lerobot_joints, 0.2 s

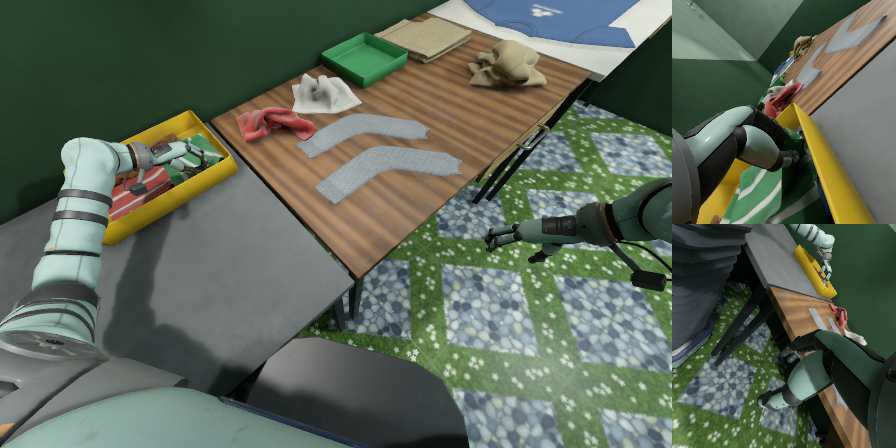R joints 42 79 -38 116 123 -67 -28, 426 -240 842, 0 -1 -100, 15 99 -1, 61, tips 13 3 105, 18 77 106, 4 77 105. L joints 15 50 23 81 110 -78 -31, 516 497 824, 29 -17 -94, -82 47 -34, 7, tips 13 -29 104, 17 -51 105, 4 -48 105. Torso joints 186. Base. Head 14 49. Camera 168 20 1287, 48 16 -86, 24 -97 -5
{"right_j1.pos": 42.0, "right_j2.pos": 79.0, "right_j3.pos": -38.5, "right_j4.pos": 115.8, "right_j5.pos": 122.6, "right_j6.pos": -67.1, "right_j7.pos": -27.6, "right_grip.pos": 76, "right_thumb_x.pos": 12.9, "right_thumb_y.pos": 3.0, "right_thumb_z.pos": 105.1, "right_index_x.pos": 17.8, "right_index_y.pos": 76.6, "right_index_z.pos": 105.7, "right_middle_x.pos": 3.5, "right_middle_y.pos": 76.7, "right_middle_z.pos": 105.5, "left_j1.pos": 15.0, "left_j2.pos": 50.4, "left_j3.pos": 23.2, "left_j4.pos": 80.5, "left_j5.pos": 110.2, "left_j6.pos": -78.1, "left_j7.pos": -30.5, "left_grip.pos": 9, "left_thumb_x.pos": 13.0, "left_thumb_y.pos": -29.1, "left_thumb_z.pos": 104.4, "left_index_x.pos": 17.5, "left_index_y.pos": -50.6, "left_index_z.pos": 105.1, "left_middle_x.pos": 3.7, "left_middle_y.pos": -47.7, "left_middle_z.pos": 105.5, "t1.pos": 185.9, "forward.pos": 0.0, "left.pos": 0.0, "turn_left.pos": 0.0, "pan.pos": 14.3, "tilt.pos": 48.6}

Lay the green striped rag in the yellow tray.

{"right_j1.pos": 42.0, "right_j2.pos": 79.0, "right_j3.pos": -38.4, "right_j4.pos": 115.8, "right_j5.pos": 122.6, "right_j6.pos": -67.1, "right_j7.pos": -27.6, "right_grip.pos": 76, "right_thumb_x.pos": 13.0, "right_thumb_y.pos": 3.1, "right_thumb_z.pos": 104.9, "right_index_x.pos": 17.8, "right_index_y.pos": 76.0, "right_index_z.pos": 105.7, "right_middle_x.pos": 3.5, "right_middle_y.pos": 76.5, "right_middle_z.pos": 105.4, "left_j1.pos": 14.8, "left_j2.pos": 50.5, "left_j3.pos": 23.3, "left_j4.pos": 80.6, "left_j5.pos": 110.4, "left_j6.pos": -78.2, "left_j7.pos": -30.5, "left_grip.pos": 0, "left_thumb_x.pos": 13.0, "left_thumb_y.pos": -33.1, "left_thumb_z.pos": 104.4, "left_index_x.pos": 17.5, "left_index_y.pos": -46.6, "left_index_z.pos": 105.1, "left_middle_x.pos": 3.7, "left_middle_y.pos": -42.7, "left_middle_z.pos": 105.5, "t1.pos": 185.9, "forward.pos": 0.0, "left.pos": 0.0, "turn_left.pos": 0.0, "pan.pos": 14.2, "tilt.pos": 48.6}
